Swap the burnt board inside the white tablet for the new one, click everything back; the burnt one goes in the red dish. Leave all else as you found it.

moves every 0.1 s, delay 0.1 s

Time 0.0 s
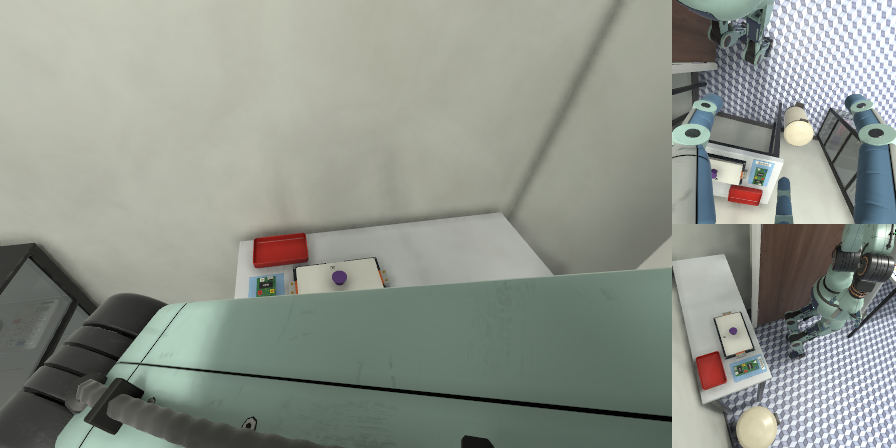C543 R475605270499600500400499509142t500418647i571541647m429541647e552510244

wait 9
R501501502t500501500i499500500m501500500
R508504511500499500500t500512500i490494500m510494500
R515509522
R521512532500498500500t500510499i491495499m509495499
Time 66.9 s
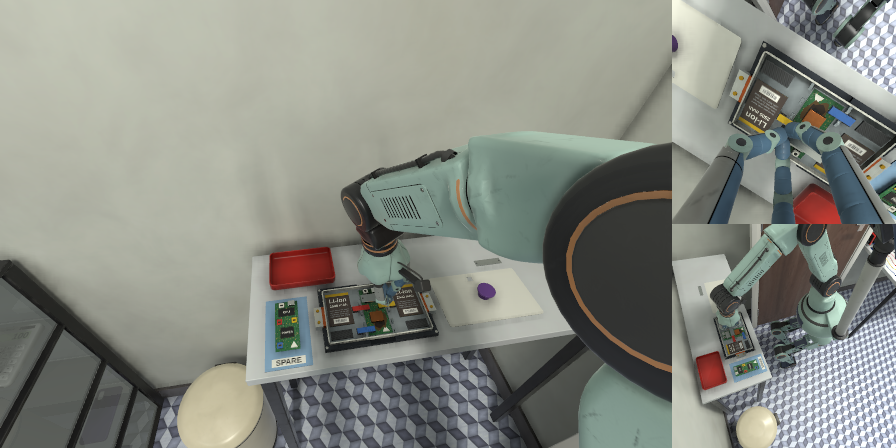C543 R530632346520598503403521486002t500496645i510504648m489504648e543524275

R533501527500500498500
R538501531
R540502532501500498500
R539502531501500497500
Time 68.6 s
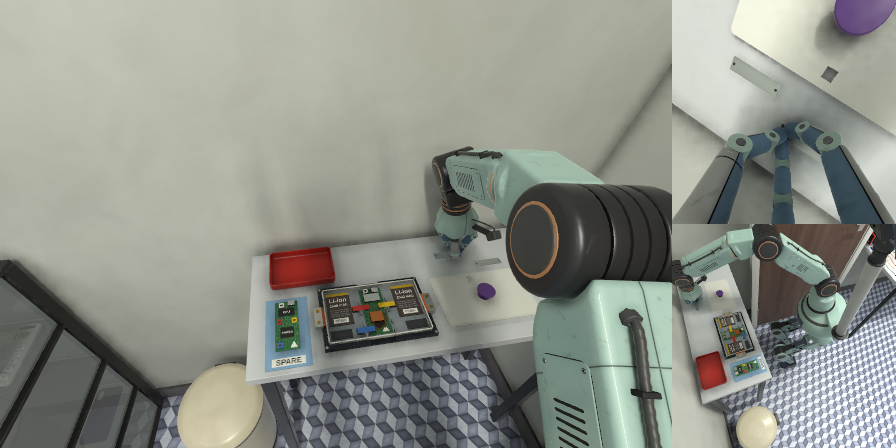C543 R579643384527596504405528486002t500495645i510503648m489504648e558549302

Rt500497500i495500497m504500497
Rt500490501i502504498m498504498
Rt500485501i507507499m494506499
Ri508507500m493506500
Ri508506501m493505501
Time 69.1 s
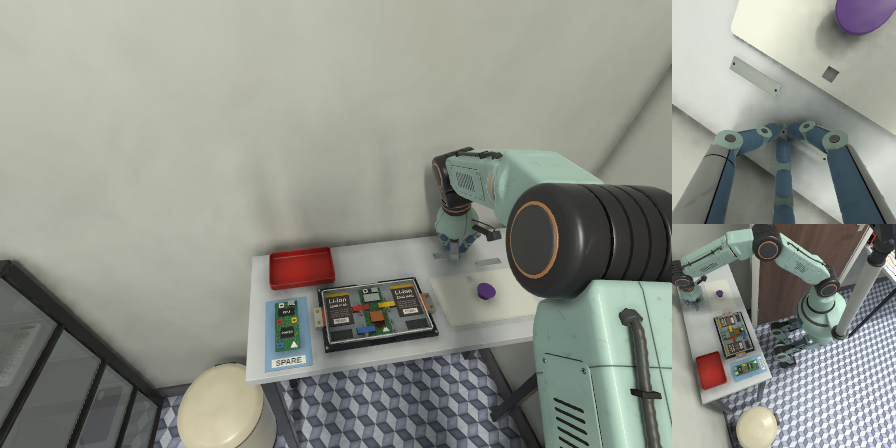C543 R579643384527596504405528486015t500484646i513507646m486507646e558549302

Rm495504501
Ri505504500m496503501
R500499500
R499490499i503503501
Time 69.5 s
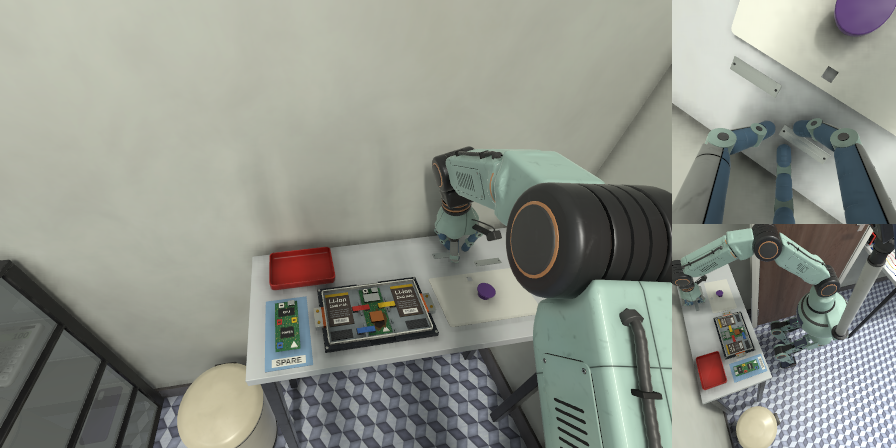C543 R579643384527596504405528486026t500480646i519511646m482510646e558549302

R496479497500501500500i500500501
R486476488500504501500i498498500m501499500
R474480478500509502500i497498500m502499500
R466488472500518503500
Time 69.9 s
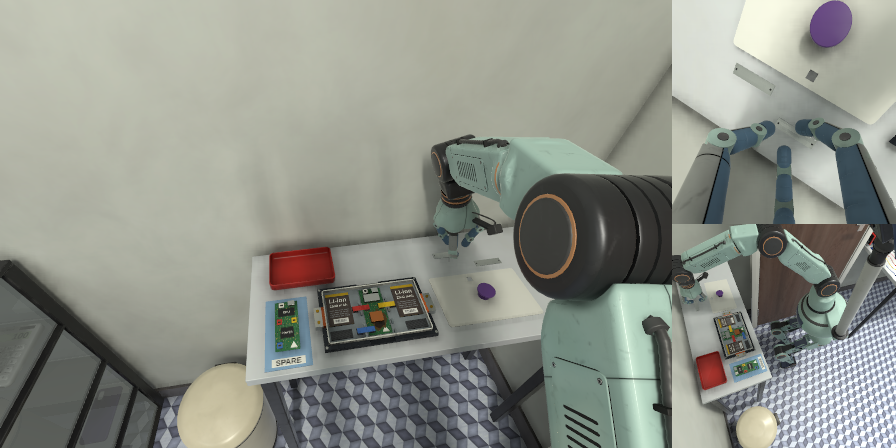C543 R575635381527596503404527491027t500480646i520511647m480511647e556545298

R463495469499528505500m501499500
R463499469500535506500
R463499469501538507500
R464499469503539507500
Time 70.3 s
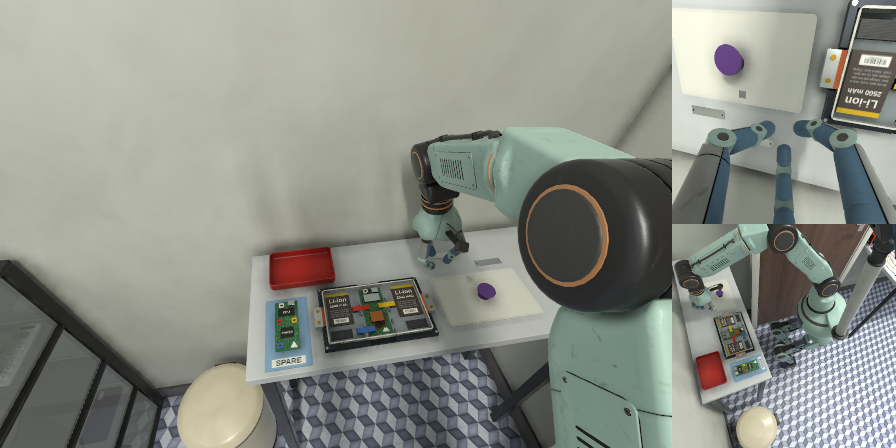C543 R558632367519598494408519533025t500480646i518511647m482510647e552537292

R464499469504540506500
R464499468504541506500
R463499467504540505500
R464499468505536504500
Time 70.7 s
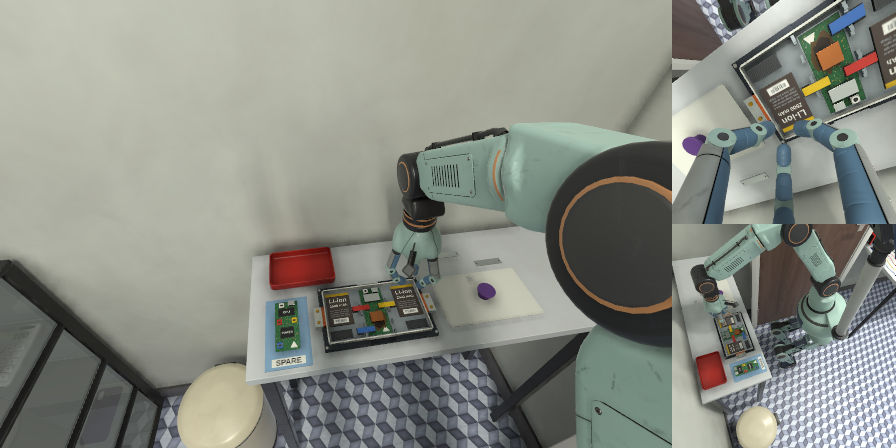C543 R542632353506600494443508582025t500480646i518511647m482510647e550529283

R464499469505532503500
R469499473504525502500
R477499479502516502500
R487500489501508501500
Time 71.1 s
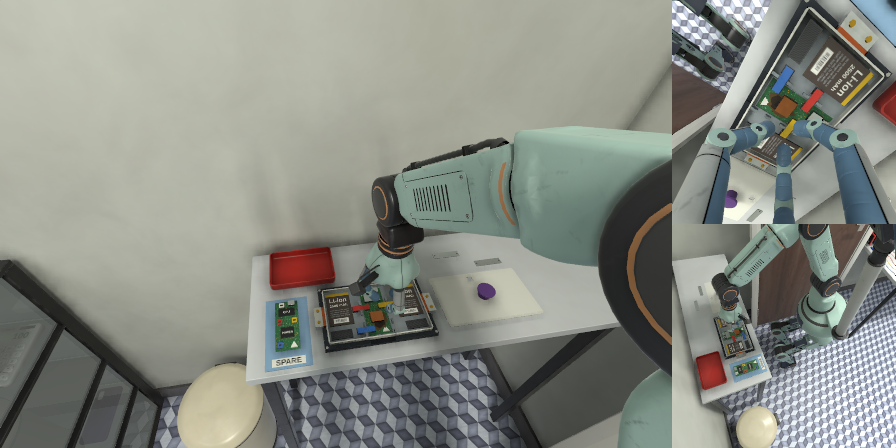C543 R527631341501600500481500598025t500480646i518511647m482510647e547522272

hold
hold
hold
R499509502
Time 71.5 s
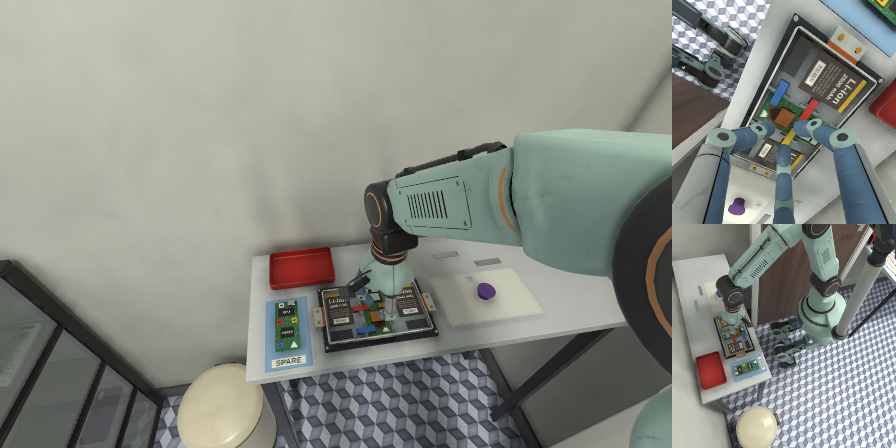C543 R525632339500600500486500599025t500480646i518511647m482510647e547521270

R497519503
R497520503
R499515501
R500509500
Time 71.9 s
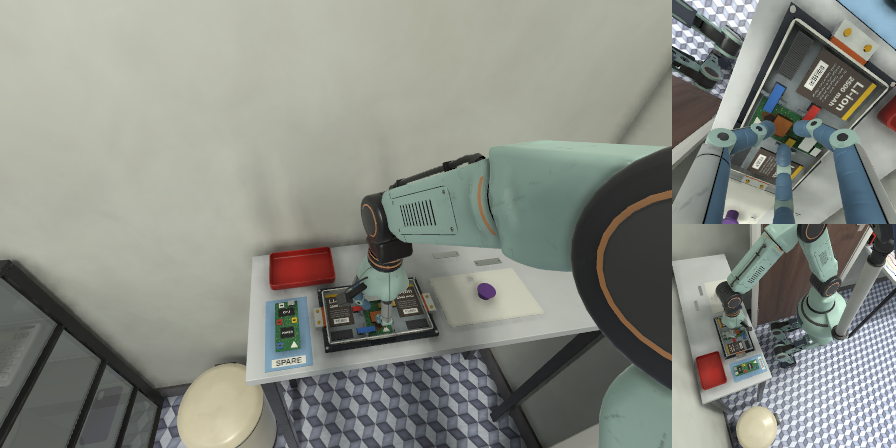C543 R524638340500600500486500599025t500480646i518511647m482510647e546523274

hold
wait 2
Rt500504500i496497500m505498500
hold
Rt500504500i495497500m505497500
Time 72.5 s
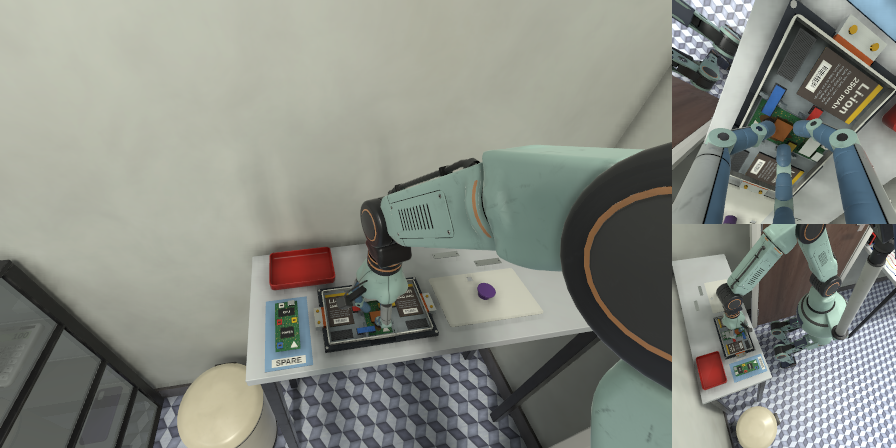C543 R524640340500600500486500599023t500481646i517510647m483510647e545524275

Rt500504500i495497500m505497500
Rt500504500i495497500m505497500
Rt500501500i498499499m502499499
Rt500509495i487493492m513492492
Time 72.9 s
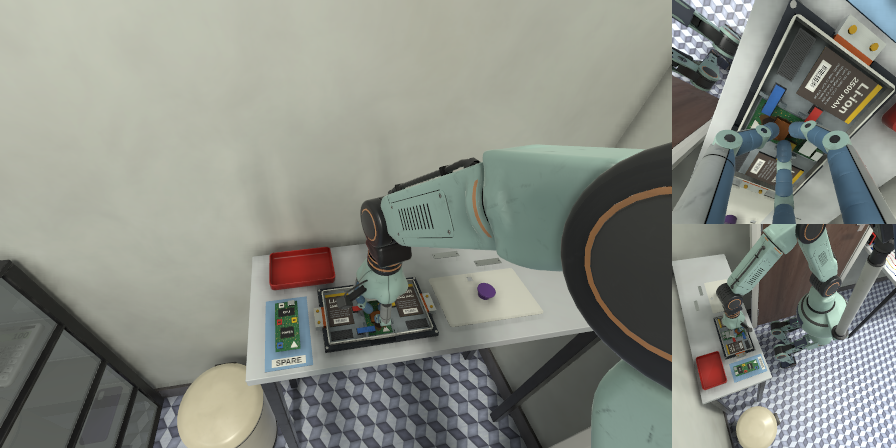C543 R524640341500600500486500599014t500485647i513507648m487508648e545524275

Rt500518490i476486483m524486483
Rt500525484i468482474m532482474
hold
R500499500
R500497500
R500495500
R500493500
R500493500
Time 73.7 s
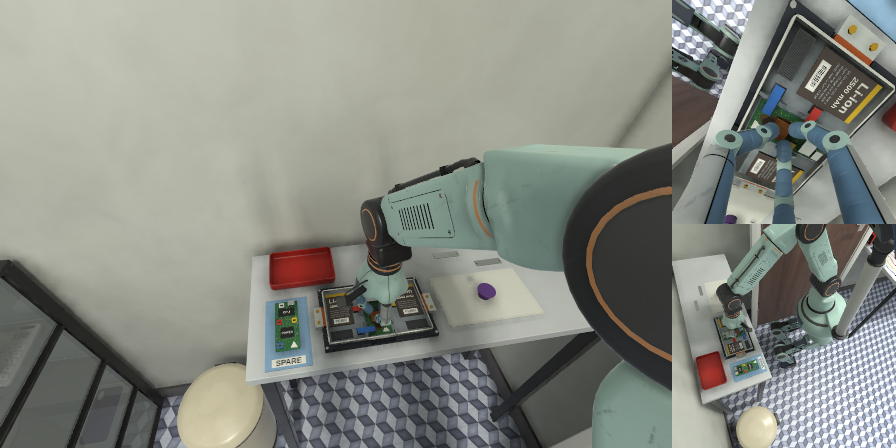C543 R524639340500600500486500599014t500485647i513507647m487508648e545523274

R500492500
R500491500
R500490500
R500492500
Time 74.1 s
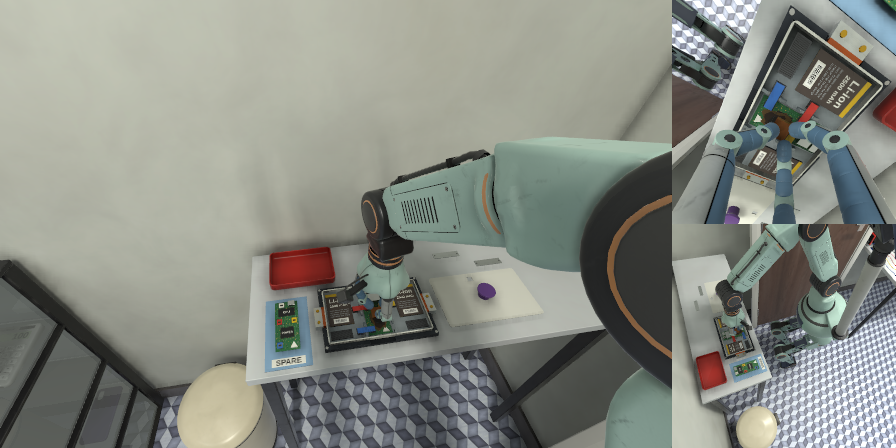C543 R524635341500600500486500599014t500485646i513508647m487508648e546522273

R500496500
R500499500
hold
hold
R507500513t500521488i472484479m528484479
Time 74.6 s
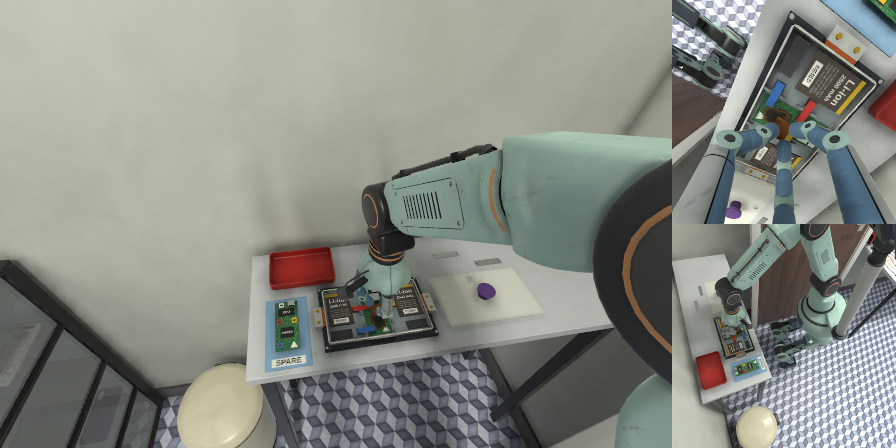C543 R524633340500600500486500599014t500485646i513508647m487508648e546522272

R514500528t500519489i475486482m525485482
R520501538t500517491i477487484m523487484
R523501543t500515492i479488486m521488486
R524501545t500514492i480489487m520488487
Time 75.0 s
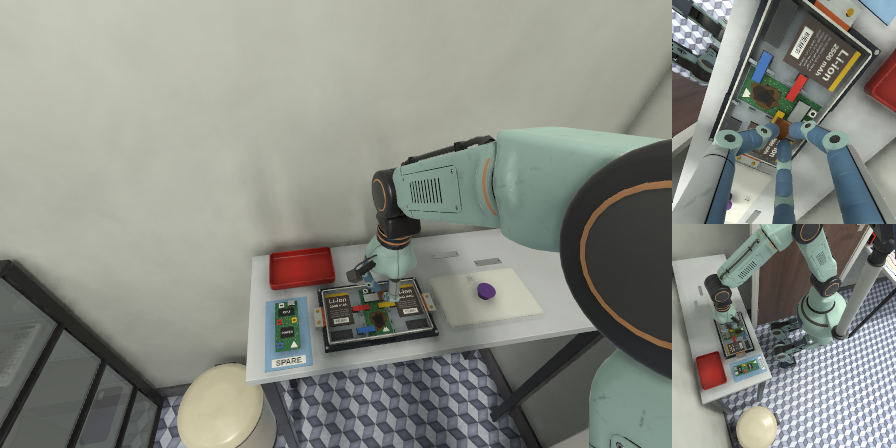C543 R530633351500600500486500599014t500485647i513508647m487508648e547526278

R523503545t500514493i481489488m519489488
R522509542t500513493i482490488m518489488
R519516535i482490489
R511520521t500513494m518490489
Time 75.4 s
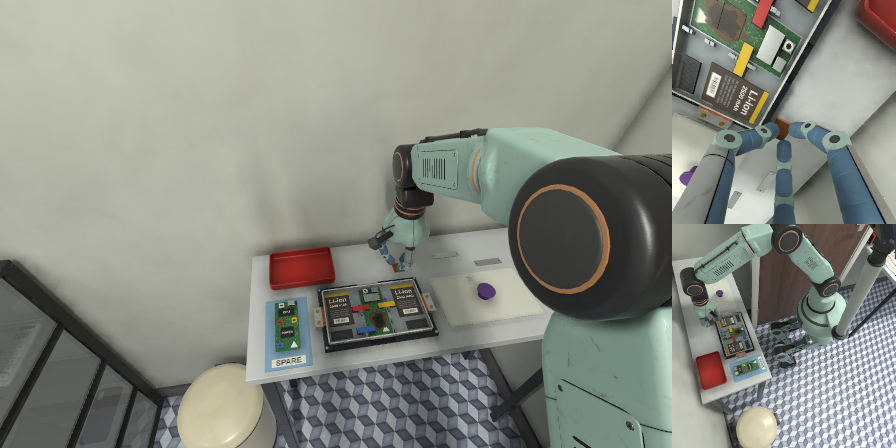C543 R540635370500600500486501599014t500485646i513507647m487508648e549537292

R504520508i483490489m517490489
R501512501
Rt500512494i483491490
hold
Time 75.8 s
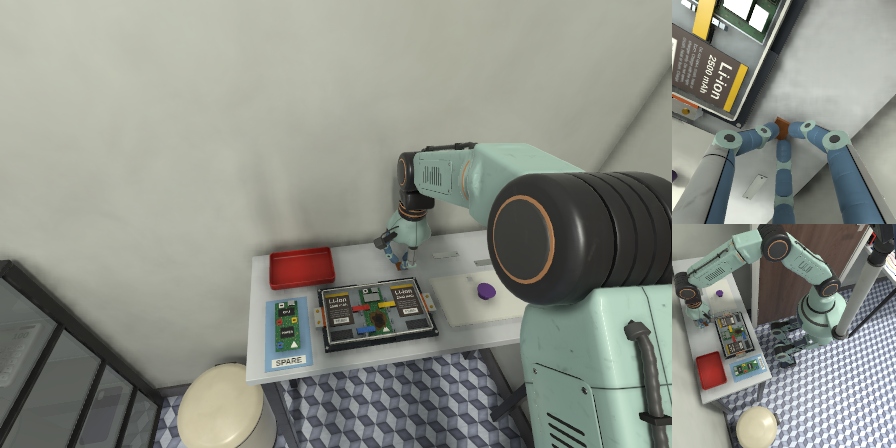C543 R544642376500600500486500599014t500485647i514506647m487507647e550543297

hold
Rt500511494i485492491m516492491
Rt500505497i492496495m508496495
Rt500499499i500501498m500501498
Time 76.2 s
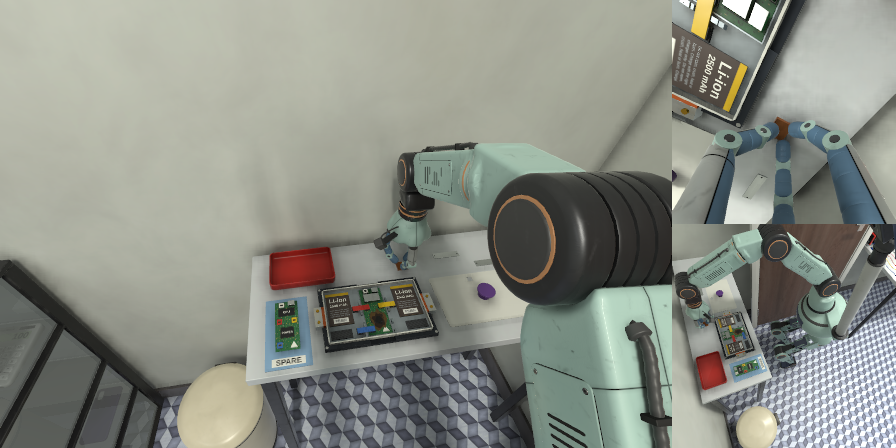C543 R544642376500600500486500599014t500484647i513507647m486507647e550543297

Rt500497500i503503499m497503499
Rt500496500i503503500m497503500
hold
R500497500t500497501
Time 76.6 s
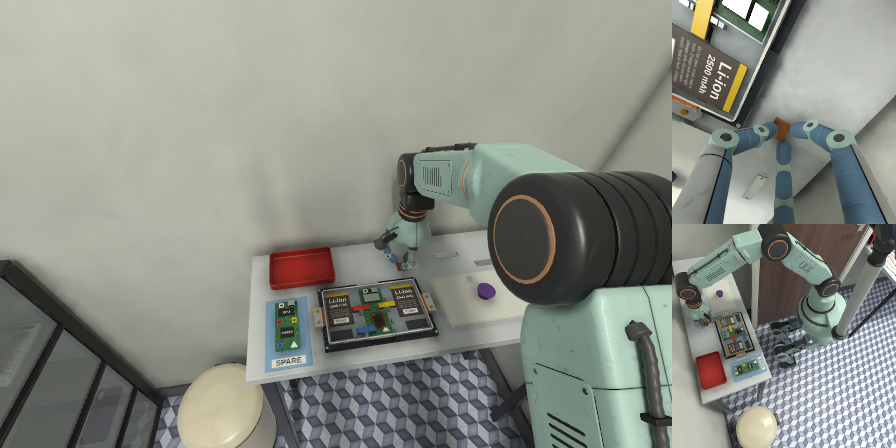C543 R544642376500600500486500599019t500482646i515509646m485509646e550543297

R500491500t500500501
R500486500t500501500
R499485500
R500488500
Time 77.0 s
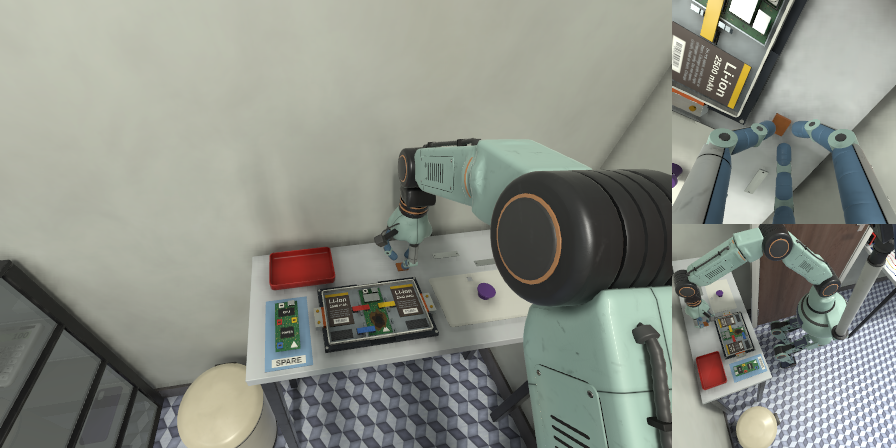C543 R544639376500600500486500599022t500480647i516509646m484509646e550542296

hold
R500499500
hold
hold
Rt500497501i503502501m497502501
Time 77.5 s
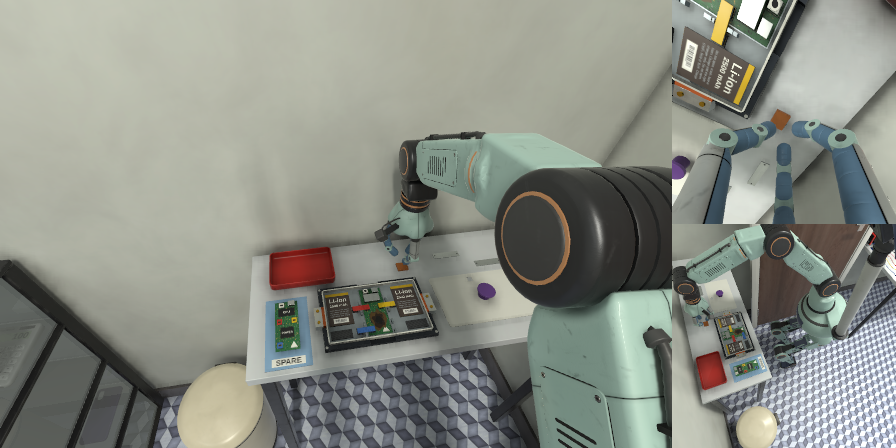C543 R543636376500600500486500599022t500481646i516509646m484509646e550541295

Rt500482505i516509505m484509505
Rt500459505i535520505m465520505
Rt500448500i546526500m454526500
Rt500460496i539522495m461522495
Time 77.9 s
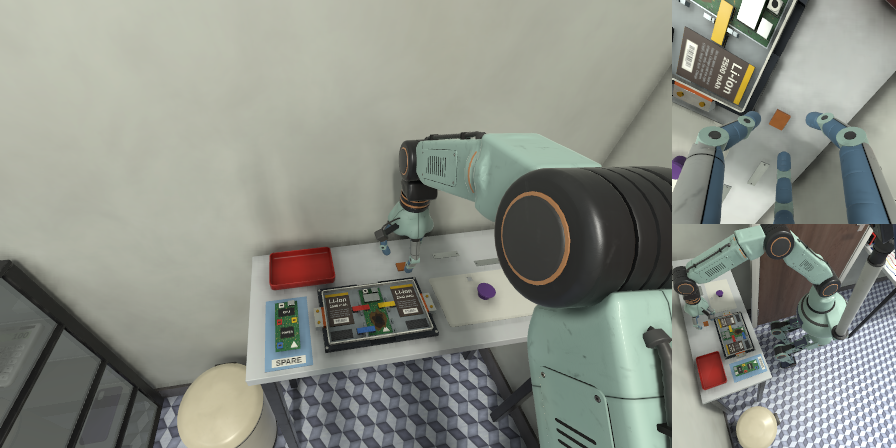C543 R543636376500600500486500599078t500451652i540523652m460523653e550541295

Rt500477494
hold
hold
hold
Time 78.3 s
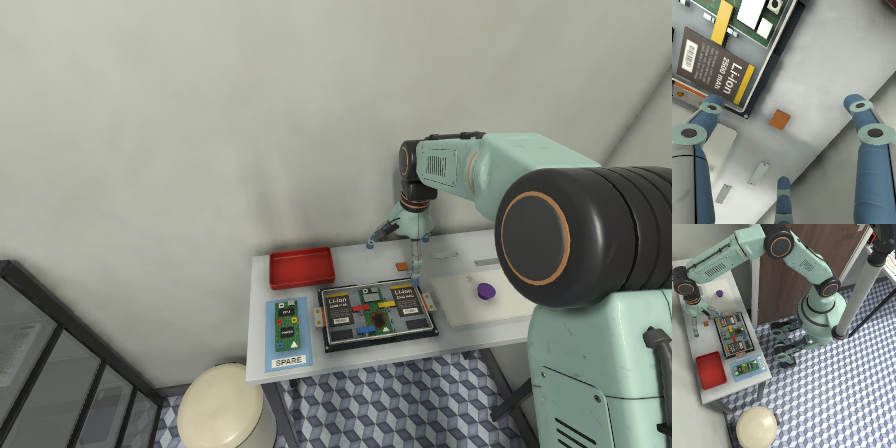C543 R543636376500600500486500599142t500419646i570540647m429540647e550541295

R493499492t500507501i494497500m506497500
R486497483t500516501i490494500m510494500
R478497473t500513500i490495500m510495500
R473497467t500507499i491495499m509495499
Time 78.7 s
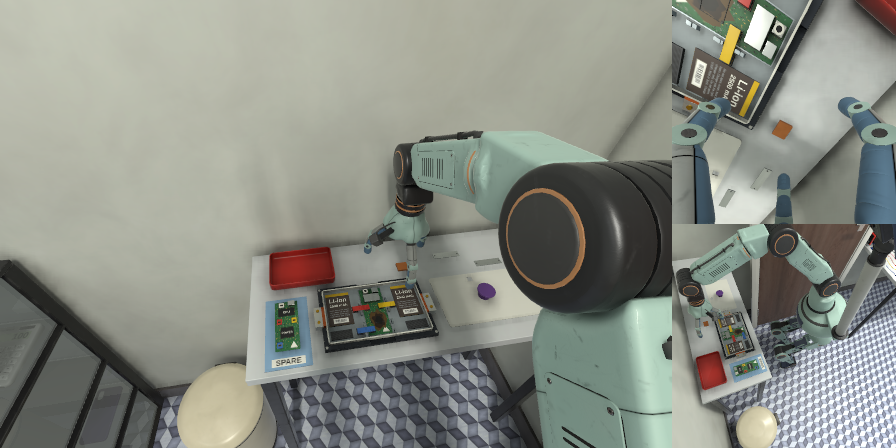C543 R539635371500600501486500599127t500430647i563536647m437536647e549538293

R471497464t500504499i491495499m509495499
R471497464t500504500i490494500m509495500
R476498470t500505500i489494500m510494500
R482499478t500506500i489494500m511494500
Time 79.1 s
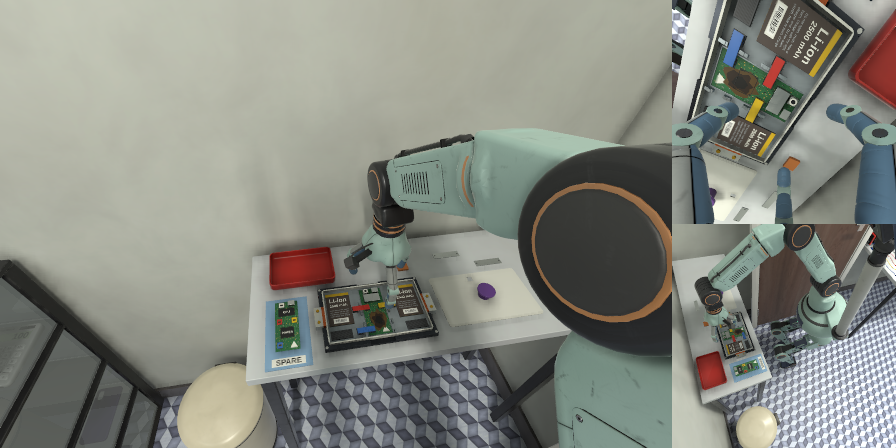C543 R526634356501600501486499599105t500437647i551529647m448530647e545529283

R490500488t500508500i490494500m510494500
R496500496t500508500i490494496m510494497
Rt500509500i490494493m510494493
Rt500508500i488493488m510494490
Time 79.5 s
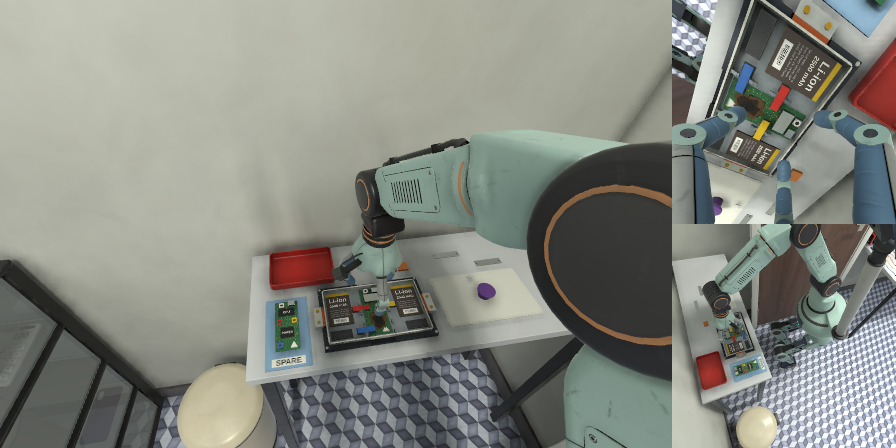C543 R523634351500600500486500599078t500446647i538522644m461522645e544527279

Rt500509499i495497494m505497494
Rt500512493i496498494m504498494
Rt500512490m504498495
Rt500511488
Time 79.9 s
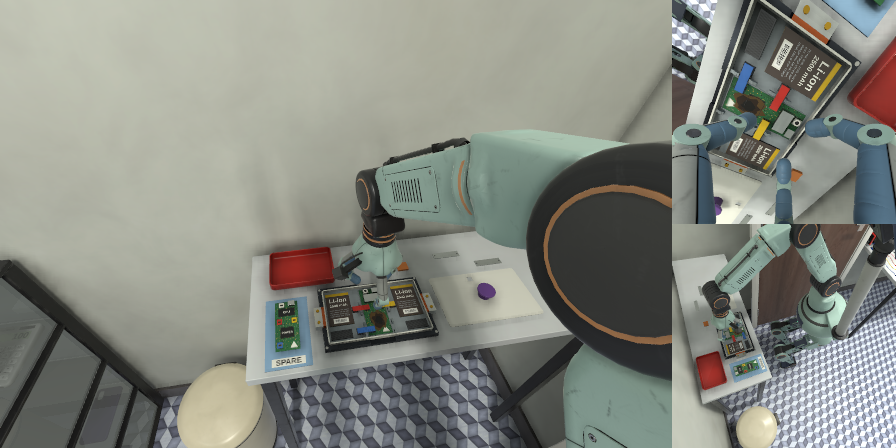C543 R523634351500600500486500599055t500460642i529517635m470517635e544527279

Rt500507497i497498498m504498498
Rt500496504i500500499m500500499
Rt500498502
Rt500502496i501500500
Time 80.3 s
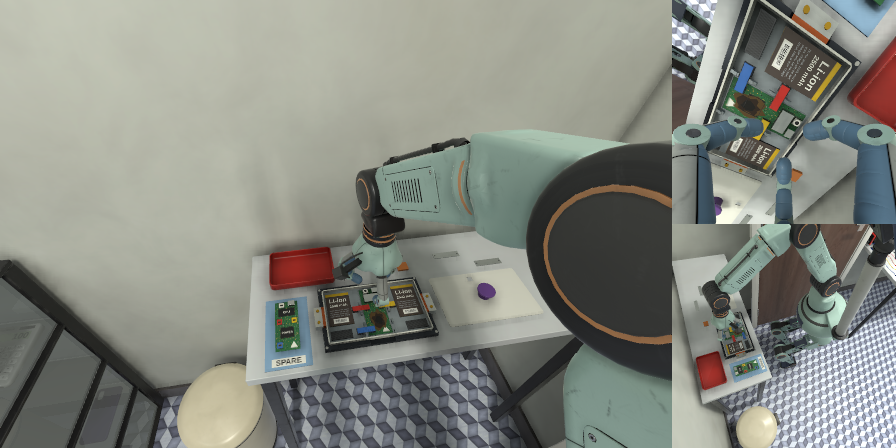C543 R523634351500600500486500599049t500465639i527516632m473515632e544527280

R500508498t500504497i496498498m504498498
R501519496501500501500t500501498i500500501m500500501
R501523497t500500499i501501501
R500521498501500500500t500500498i502501501m498501501
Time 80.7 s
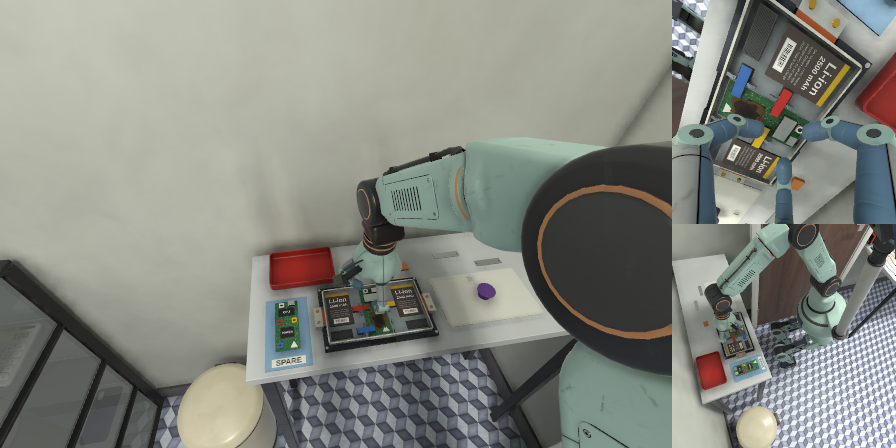C543 R523639350500600501486499599046t500468635i526515632m474515632e544528280

R500513499
R500505499t500500499
hold
R500500500
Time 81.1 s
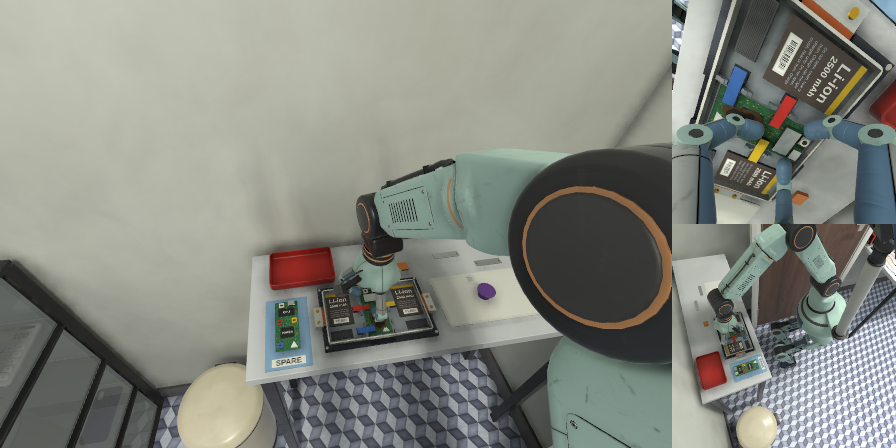C543 R523644350500600502486498599048t500468633i528516633m473516633e543529282

Rt500502500i498499500m502499500
Rt500505500i496498500m504497500
Rt500504500i495497500m504497500
Ri495497500m504497500
Rt500506500i495497500m505498500
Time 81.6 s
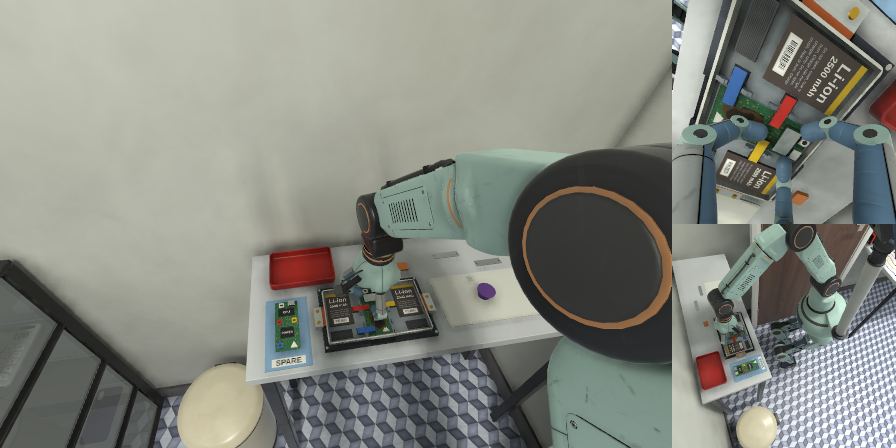C543 R523644350500600502486498599039t500472633i524514633m476513633e543529282

Ri495497500m500501500
Ri500500499m499501500
Rt500503500i500500499
Rt500503500
Rt500503500
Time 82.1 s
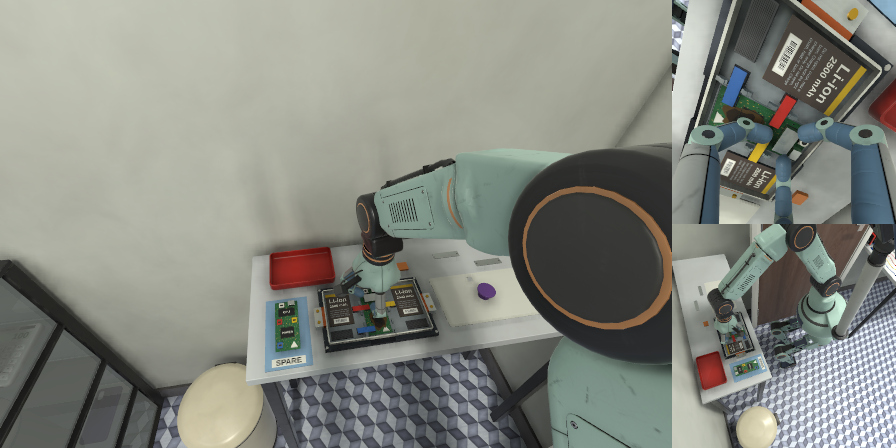C543 R523644350500600502486498599033t500478633i522513633m476513633e543529282

Rt500503500
Rt500503500
Rt500503500
Rt500503500
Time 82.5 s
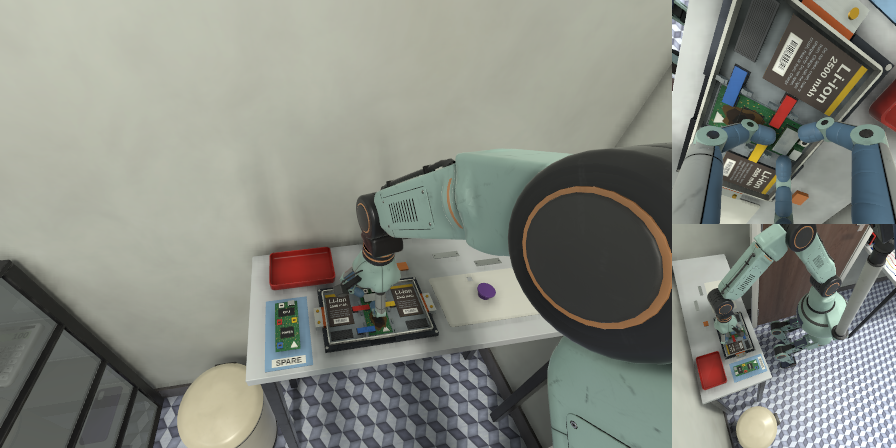C543 R523644350500600502486498599031t500482633i522513633m476513633e543529282

Rt500503500
Rt500503500
Rt500503500
Rt500503500
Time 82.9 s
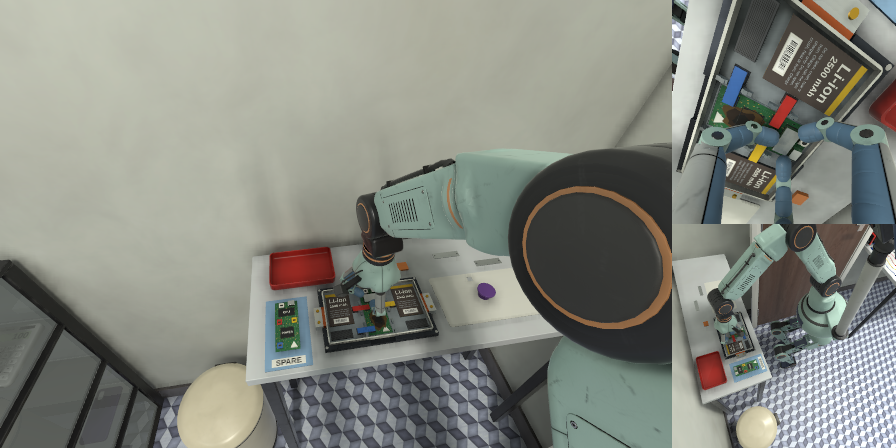C543 R523644350500600502486498599029t500486633i522513633m476513633e543529282

Rt500503500
Rt500503500
Rt500499499i499499499m502500499
Rt500502497i495497497m506497497
hold
Ri494497497m505497498
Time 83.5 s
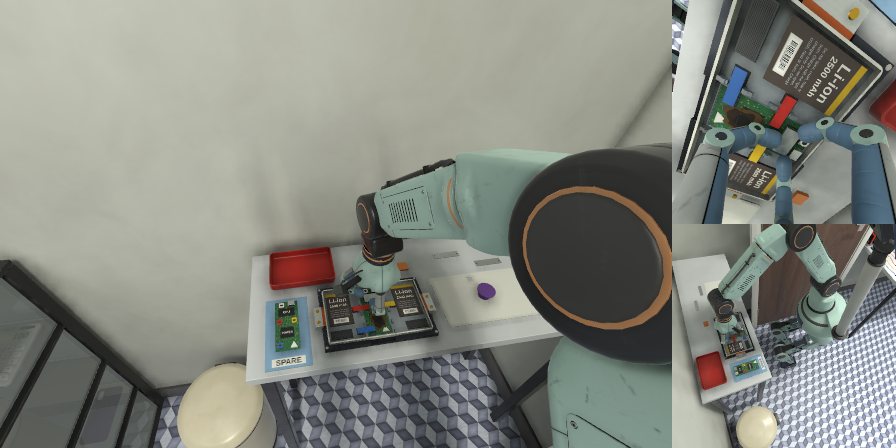C543 R523644350500600502486498599025t500489632i522512632m477513632e543529282

Rt500503498i493497497m506497497
Rt500504498i492496497m507497497
Rt500504497i492496496
Rt500505497i491495495m508496496
Rm509496495
Rt500506496i489494494m510495495
R500499500
Rt500507495i488493493m511494494
Rm512494494
R500498500t500508494i487493492m513494493
R500497500t500509494i486492491m513493492
Rt500509493m514493491
R500495500t500510493i485492490m515492491
R500493500t500510492i484491489
